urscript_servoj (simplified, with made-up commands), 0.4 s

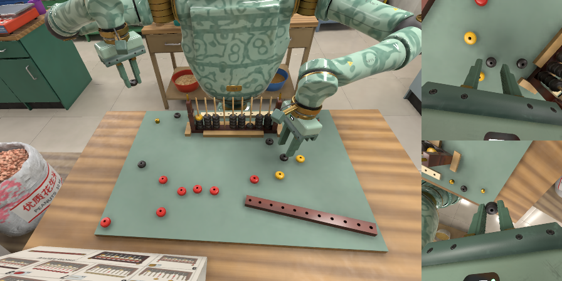R joints 90 69 -63 132 156 -139 75, 344 -292 220, -1 -1 -100, 68 -73 0, 22. L joints 88 43 -90 109 110 -91 23, 464 148 72, 6 -17 -98, -94 -34 0, 36. Torso joints 338. Base. Camera 902 6 563, -68 -11 -73, -8 99 -8
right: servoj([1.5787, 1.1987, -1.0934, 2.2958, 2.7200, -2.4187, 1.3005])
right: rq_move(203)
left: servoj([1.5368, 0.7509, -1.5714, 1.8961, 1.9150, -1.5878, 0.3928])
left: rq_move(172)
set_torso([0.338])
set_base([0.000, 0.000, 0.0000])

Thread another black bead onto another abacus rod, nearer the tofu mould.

right: servoj([1.6793, 0.8977, -1.2516, 2.3057, 2.6111, -2.2863, 1.3824])
right: rq_move(255)
left: servoj([1.5345, 0.7510, -1.5712, 1.8946, 1.9133, -1.5860, 0.3903])
set_base([0.000, 0.000, -0.0002])
